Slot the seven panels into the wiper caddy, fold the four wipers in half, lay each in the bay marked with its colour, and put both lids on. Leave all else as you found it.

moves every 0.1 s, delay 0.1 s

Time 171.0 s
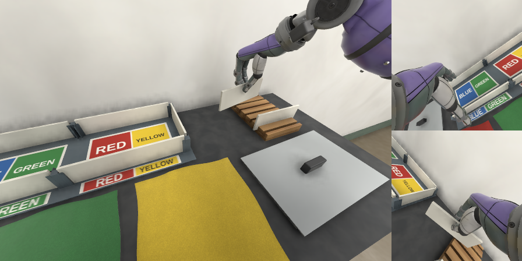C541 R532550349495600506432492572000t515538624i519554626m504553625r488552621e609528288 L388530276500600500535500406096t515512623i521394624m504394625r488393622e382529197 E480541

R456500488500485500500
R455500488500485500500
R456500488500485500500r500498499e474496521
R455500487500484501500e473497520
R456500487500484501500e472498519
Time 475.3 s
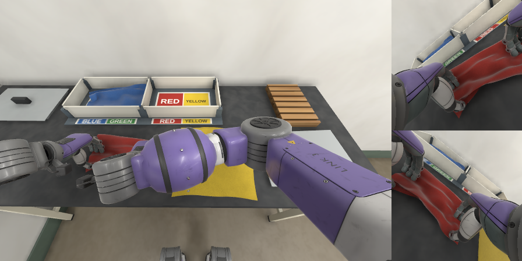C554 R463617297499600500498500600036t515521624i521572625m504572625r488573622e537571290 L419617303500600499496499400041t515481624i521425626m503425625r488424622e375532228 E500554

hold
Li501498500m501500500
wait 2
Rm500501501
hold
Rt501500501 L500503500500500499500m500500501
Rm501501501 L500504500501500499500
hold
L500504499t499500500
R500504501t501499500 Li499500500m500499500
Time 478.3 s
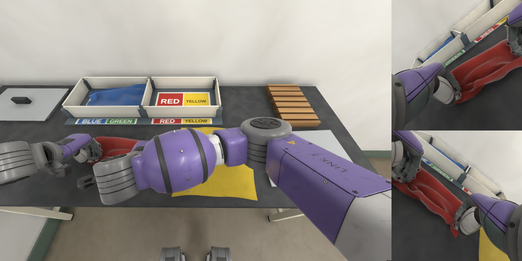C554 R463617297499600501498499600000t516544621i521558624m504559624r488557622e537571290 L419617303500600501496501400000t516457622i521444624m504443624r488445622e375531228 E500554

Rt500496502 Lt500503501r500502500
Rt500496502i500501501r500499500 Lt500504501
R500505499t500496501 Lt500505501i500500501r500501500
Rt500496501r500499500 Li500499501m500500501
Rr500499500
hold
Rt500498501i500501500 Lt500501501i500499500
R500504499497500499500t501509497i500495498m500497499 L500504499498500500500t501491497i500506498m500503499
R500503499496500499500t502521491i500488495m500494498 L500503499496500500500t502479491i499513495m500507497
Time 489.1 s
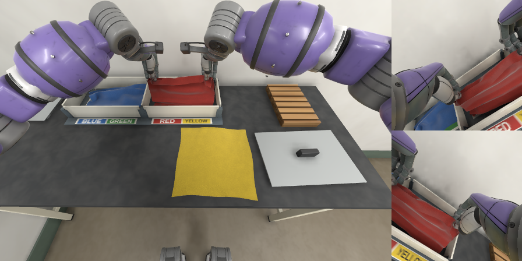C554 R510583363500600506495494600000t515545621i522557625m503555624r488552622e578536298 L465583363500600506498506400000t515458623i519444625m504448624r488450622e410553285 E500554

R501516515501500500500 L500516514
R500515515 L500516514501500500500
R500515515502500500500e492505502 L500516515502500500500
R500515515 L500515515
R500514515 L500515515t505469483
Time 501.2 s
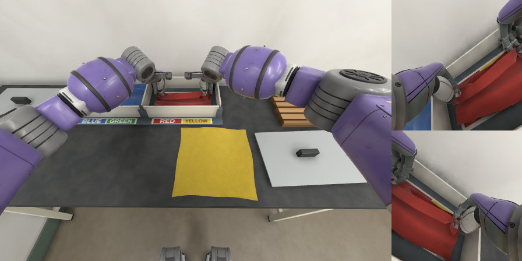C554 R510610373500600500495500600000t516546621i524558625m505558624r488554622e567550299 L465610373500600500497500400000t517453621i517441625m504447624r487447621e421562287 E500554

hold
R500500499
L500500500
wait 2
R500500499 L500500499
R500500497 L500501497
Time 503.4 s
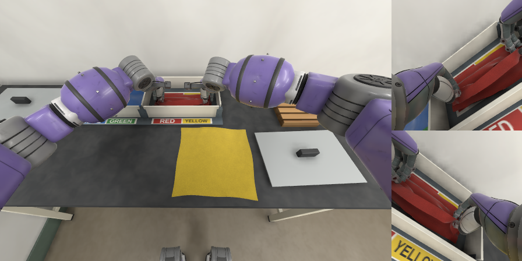C554 R511612364500600500495500600000t516546621i524558625m505558624r488554622e573551297 L465612366500600501496501400000t517453621i517441625m504447624r487447621e416565283 E500554

hold
R500501499
hold
L500500500
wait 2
Rt503523488i496482493m500492497r500501500 Lt502477487i503519492m500506497
Rt501509496i497491497m499497499r500504500 Lt500491495i502512496m500501499r500496501
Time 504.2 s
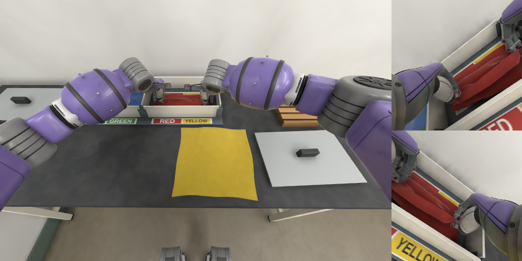C554 R511613363500600500495500600000t516546621i524558625m505558624r488554622e574551296 L465613365500600500496500400000t517453621i517441625m504447624r487447621e415566282 E500554

Rt500492502i498500500m499502501r500507500 Lt498509502i502501500m500494501r500492501
Rt500486503i500503500m500504501r500507500 Lt496515503i500497501m500490503r500492500
Rt500485503m500505501 Lt496516503i501497500m500490502
Rm500503500 Lt498510502m500496501
Rt500497500 Lt499503500r500499500
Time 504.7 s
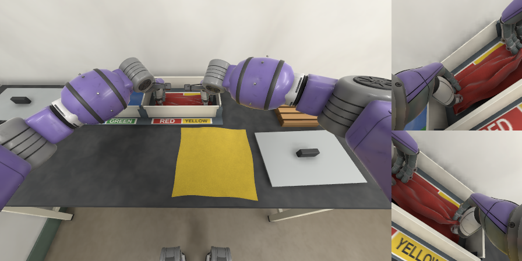C554 R511613364500600500495500600014t515532624i521561625m504562625r488562622e574551296 L465613365500600500496500400014t515467624i521439625m504438625r487439621e415566282 E500554

Lm500501500
Rt500501500 Lt500499500
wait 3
R500499500 L500499500
R500496501 L500496501
R500491501 L500491501499499499500
R500487502500500499500 L500487501
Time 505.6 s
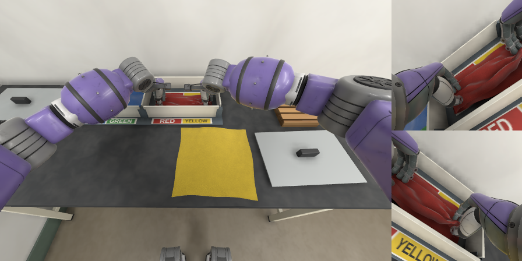C554 R511613363500600500495500600015t515532624i521562625m504562625r488562622e574551296 L465613365500600500496500400015t515468625i521438625m504438625r487438621e415565283 E500554

R500483502 L500483501
R499481502 L499480501e497489504
R500480501 L499479501e497488504
R500479501 L500480500
R500479501 L501480499
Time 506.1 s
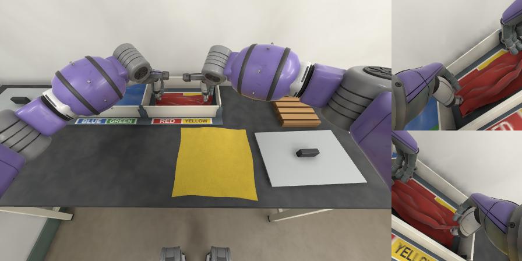C554 R511604364501600500495500600015t515532624i521562625m504562625r488562622e574547297 L465604366500600500497500400015t515468625i521438625m504438625r487438621e414561284 E500554

R500482501 L500482499
R500485501 L500484500
R500489501 L500489500
R500493501 L500494499
hold
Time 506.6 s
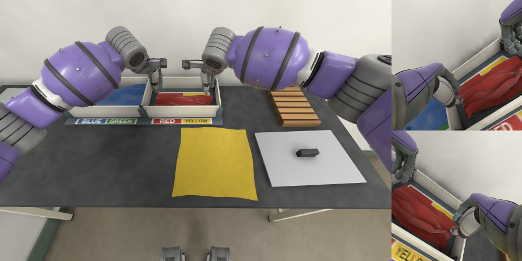C554 R510596365501600500495500600015t515532624i521562625m504562625r488562622e575543298 L465596366500600500497500400015t515468625i521438625m504438625r487438621e414558285 E500554

hold
hold
R500502500t500494500i500506500m500506500r500506500 L500502501t500506500i500494500m500494500r500494500
R500505501t500489500i500512500m500511500r500510500 L500504502t500511500i500489500m500489500r500489500
R501508502t500486500i500514500m500514500r500511500 L500507502t500516500i500485500m500485500r500489500
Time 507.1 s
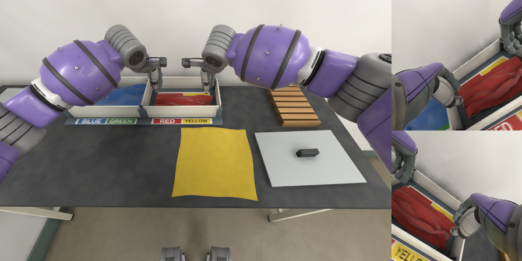C554 R510595365501600500495500600018t515530624i521563625m504563625r488564622e574543298 L465595366500600500497500400018t515469625i521437625m504437625r487437621e414558285 E500554

R501510504r500510500 L500509503501500500500t500515500i500485500m500485500r500487500
R501512505501500501500e499503500 L501512504r500489500
R500515505 L500515505
R501516505 L500517505501499500500
R501516505 L500517505
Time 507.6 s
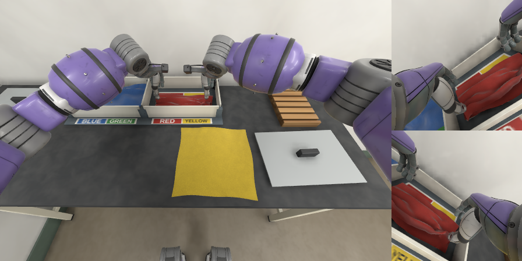C554 R511601367500600501495499600045t515517624i521577625m504577625r488578622e574545298 L465601368500600500497500400055t515488625i521418625m504418625r487418621e415560285 E500554

R501517504 L500517503
R500517502501501500500 L500516502
R500517500 L500517501
R500516500 L500516500
R500514500 L500515500e501502499
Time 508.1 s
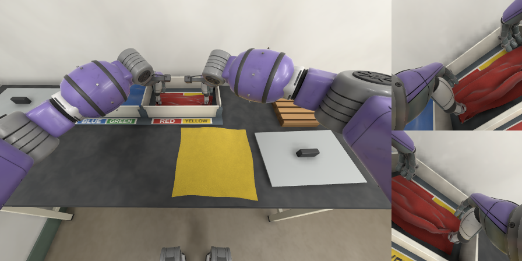C554 R511609369500600501496499600046t515517624i521577625m504577625r488578622e572550297 L465609369500600501498501400056t515488625i521418625m504418625r487418621e417564285 E500554

R500512500 L500511500
R500509500 L500508500
R500506500 L500506500
R500503500 L500503500
hold
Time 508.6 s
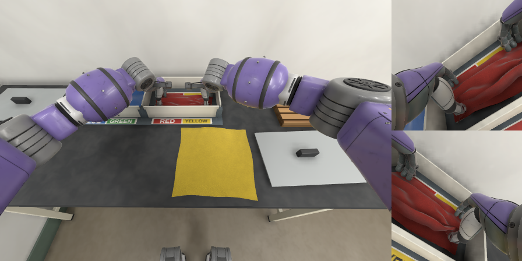C554 R511615369500600502496498600045t515517624i521577625m504577625r488578622e571552297 L465615369500600501498501400056t515488625i521418625m504418625r487418621e418565284 E500554

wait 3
R500501500 L500501500
hold
R500502500 L500502500
Rt501499500 Lt501501500
L500502500
hold
hold
R500501502t501496500i500503500m500503500r500503500 L500502502t501504500i500497500m500497500r500497500
R500501503t501490500i500509500m500508500r500508500 L500502503t501511499i500492500m500490500r500492500
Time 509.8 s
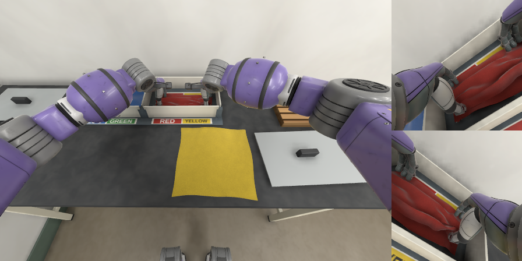C554 R511615369500600501496499600046t515516624i521577625m504577625r488578622e570553297 L465615369500600501498501400056t515488624i521418625m504418625r487417621e418565284 E500554

R500501504t501484500i500513500m500512500r500512500 L500502504t501516499i500489500m499485500r500488500
R500501504t501484500i500513500 L500502504t501515499i500491500m499486499
R500501504t500488499i500506500 L500501504t500512499m500490499
R500501504i500501500 L500501504
R500501504t499499500m500499500r500499500 L500501504t500503500m500496500
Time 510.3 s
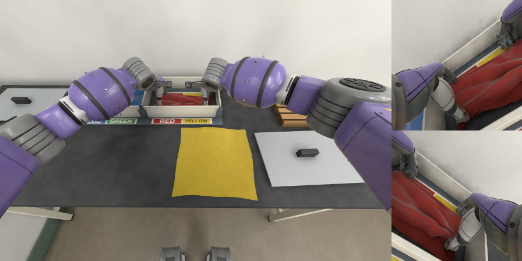C554 R511615370500600501496499600076t516499624i521591625m504589625r487590622e569553297 L465615371500600501498501400086t515505624i521406625m504403625r487405622e419565285 E500554

R500500503t499513501i500494500m500497500r500495500 L501500504t500498501i500502501m500499501r500502500
R500500502t499505501i500499500m500500501r500501500 Lt500488502i500505501m500504501r500505500
Rt500508501i500497500m500498500r500498500 Lt500479502i500510501m500507501
Rt500513500i500493500m500495500r500494500 Lt501470500i500514500m500510500
Ri500492500m500494499 Lt501473499i500513500m500509500r500502500
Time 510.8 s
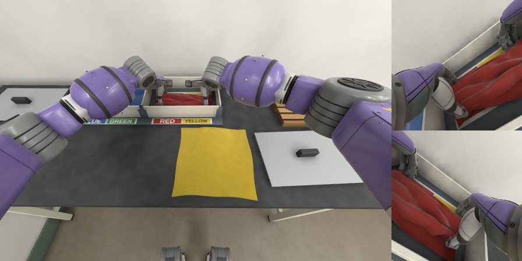C554 R511615372500600501496499600068t515504625i521587625m504588625r487588622e568553297 L465615372500600501498501400070t515494625i521413626m504406626r487409621e420565286 E500554

Rt500508500i500495500r500495500 Lt501486498i500508499m500507499r500506500
Rt500504500i500496500m500495500r500493500 Lt500492497i500511498m500513499r500511500
Rm500495501r500493500 Lt500498499m500512500r500515500
Rt500501500r500494500 Lt500502500i500505499m500508500r500513500
Ri500498500m500496500r500495500 Li500501500m500504500r500510500
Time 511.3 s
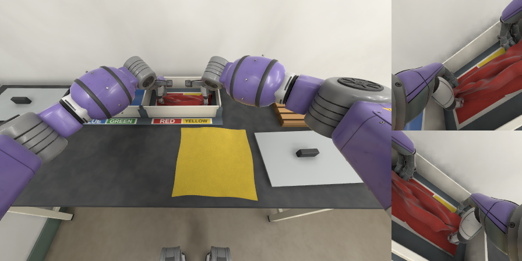C554 R511615372500600501496499600049t515515625i521579625m504579625r488576622e568553297 L465615372500600501498501400031t516472623i521430624m504423625r487423622e420565286 E500554

Rt500501500i500498500 Lm500503500r500507500
Rr500497500 Lt500503501i500500501
Rm500498500r500498500
Ri500499500r500498500 Lr500501500
Ri500498500 Li500501500r500502500
Rt500502500m500499500r500499500
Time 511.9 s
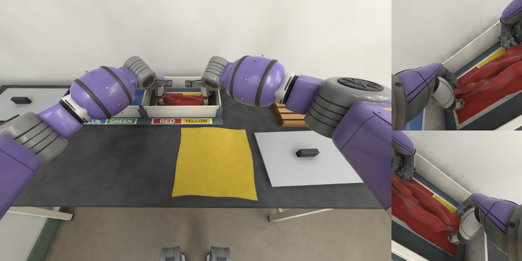C554 R511615372500600501496499600046t515515625i521577625m504575625r488571622e568553297 L465615372500600501498501400033t515476624i521431625m504427625r487432622e420565286 E500554

R500501500m500499500r500499500 L500500500
R500499501m500499500r500499500 L500498500
R500496501i500499500m500499500r500499500 L500496500
R500493500m500499500r500499500 L500493501m500501500
R500490500t500502500i500499500m500498500r500498500 L500490501
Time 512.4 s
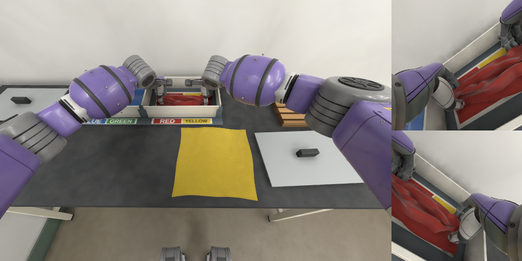C554 R511614372500600501496499600043t515516625i521574625m504573625r488569622e568552297 L465614372500600501498501400033t515477624i521431625m504427625r487434622e420565285 E500554

R500489500i500499500 L500488500
R500488500i500499500 L500488500
R500488500i500501500m500503500r500505500 L500488500t500505500i500493500m500497500r500490500
R500487500t500495500i500507500m500509500r500512500 L500488500t500510500i500488500m500491500r500485500
R500488500t500490500i500513500m500514500r500513500 L500488500t500515500i500484500m500487500r501487501
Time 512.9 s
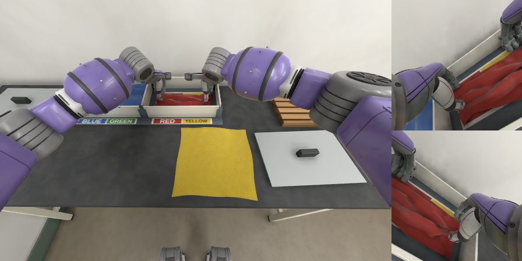C554 R511609372500600502496498600040t515518625i521573625m504572625r488569622e570550298 L465609372500600501498501400035t515478624i521430625m504427625r487432622e419563286 E500554

R500489500t500487500i500514500m500514500r500517500 L500489500t500517500i500483500m500484500r500482500
R500490500 L500490500t500514500i500486500m500486500r500484500
R500493500 L500493500
R501496500 L500495500
R500498500
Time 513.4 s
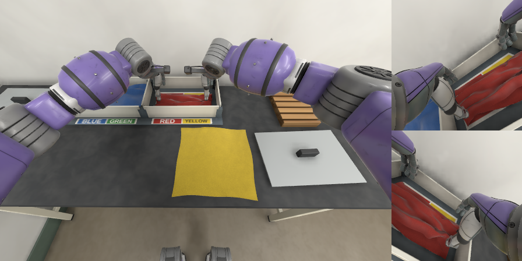C554 R511603372500600502496498600070t515504625i521589626m504589625r488590622e570548298 L465603372500600501498501400079t515500624i521406625m504406625r487406622e418561287 E500554

R500499500
hold
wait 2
R500495499500499500500t500503500i500496500m500496500r500496500 L500495499500501501500t500495500i500505500m500505500r500503500
R500489498e504490501 L501489498t500494500r500504500
R500480496500499500500m500497500e506487501 L503480496500502500500t500494500i500505500m500506500
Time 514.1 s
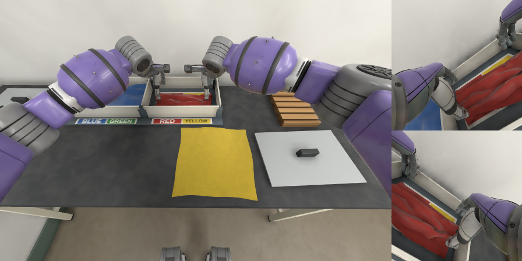C554 R511602372500600501496499600069t515505625i521589626m504588625r488589622e571547298 L465603372500600501498501400078t515499624i521407625m504406625r488406622e418560287 E500554

R501476492499499500500t500502500e508488500 L505476492500503500500t500495500i500505500m500505500r500504500
R503478484499498500500t500511500i500494500m500496500e515490497 L506478485500504500500t500490500i500506500m500503500r500505500
R507483478t500499500i501500500m500499500 L508483478t500498500i500502500r500501500
R509488473t500499500i500501500m500501500 L509487474499502500500m500501500r500503500e489496495
R509489473i500503500 L510489473499502500500e490496495
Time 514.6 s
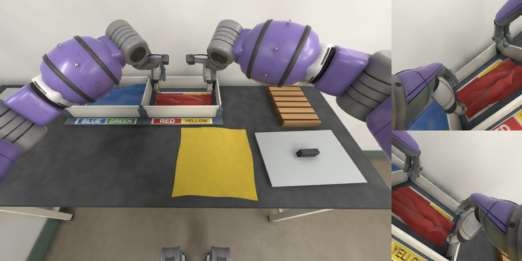C554 R513591364500600501493499600058t515510625i521584626m504584625r488586622e577541297 L468591364500600502493502400060t515489624i521415625m504413625r488412622e415557286 E500554

R507492477 L508492478499502500500
R505495485 L506496485
R503498493 L502498493
R501499498
hold
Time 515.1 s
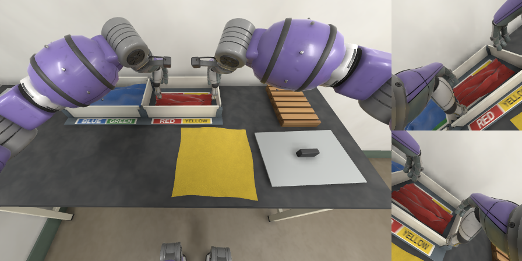C554 R516589356500600501493499600062t515509625i521585626m504586625r488586622e585540294 L471588356500600501491501400062t515491624i521415625m504414625r488414622e411556285 E500554

hold
R500501500
B494495499
B485487498
B477479498
B475477498
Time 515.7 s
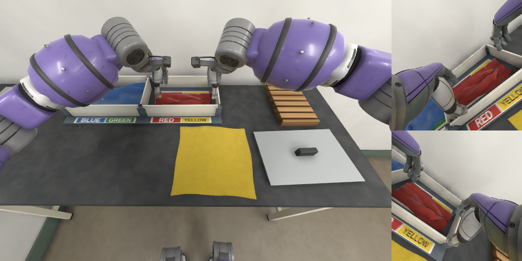C555 R516589355500600500493500600062t515509625i521585626m504586625r488586622e585540293 L471589356500600500491500400062t515491624i521415625m504414625r488414622e412556284 E500554

B479481498
B488489498
L498502502500500500500
hold
hold
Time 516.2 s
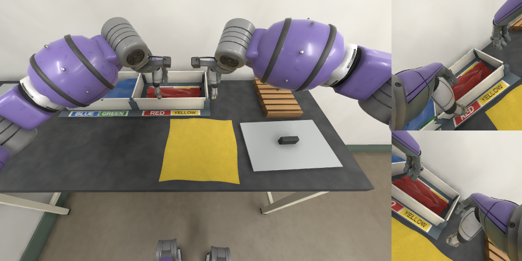C554 R516589356500600501493499600062t515509625i521585626m504586625r488586622e584540295 L471588356500600501491501400062t515491624i521415625m504414625r488414622e411556285 E500554

hold
hold
hold
hold
R501500496 L502500496
R503501490 L504501490
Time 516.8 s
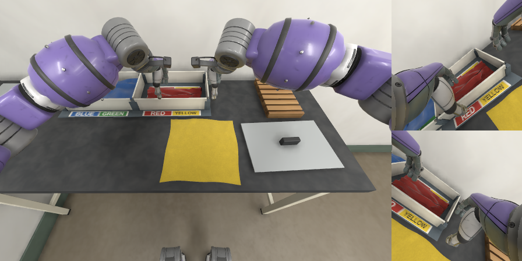C554 R516589356500600501493499600062t515509625i521585626m504586625r488586622e585540294 L471589356500600501491501400062t515491624i521415625m504414625r488414622e412556284 E500554

R506502483 L506502483500501500500
R507502477 L508502478
R510502470 L511502471500502500500
R511503464 L514503465
R512503461e520500486 L515503462499502500500
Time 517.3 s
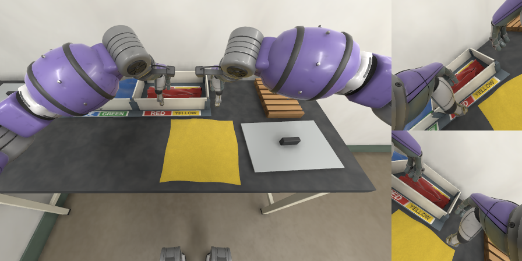C554 R519589346500600501493499600062t515509625i521585626m504586625r488586622e591541291 L475589347500600501489501401062t515491624i521415625m504414625r488414622e410558282 E500554

R512504460e521499485 L515504461
R512506461e518501485 L513507462
R511510463e517505485 L512510464499501500500
R509514464e512507487 L510514465
R507518466 L508518466
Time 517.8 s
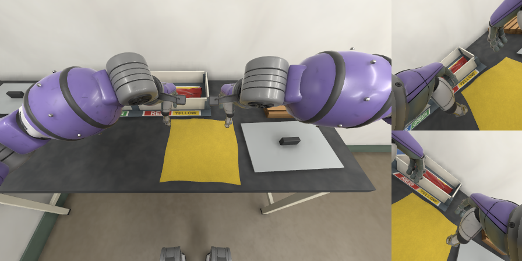C554 R524592328500600501493499600062t515509625i521585626m504586625r488586622e601543283 L481592330500600501487501401062t515491624i521415625m504414625r488414622e409563279 E500554

R505518471 L506517471
R504515477 L505515477e498508493
R503511483 L503511484
R502508489 L502508490
R501505495 L501505494
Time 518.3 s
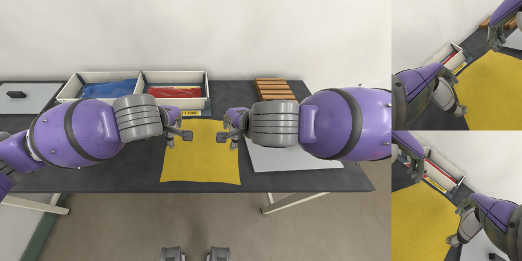C554 R528600313500600501493499600062t515509625i521585626m504586625r488586622e605547278 L485600314500600501487501401062t515491624i521415625m504414625r488414622e409568276 E500554

hold
R500500500
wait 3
R500502499 L500502500
R500505499 L500505499
R500509498 L500509498
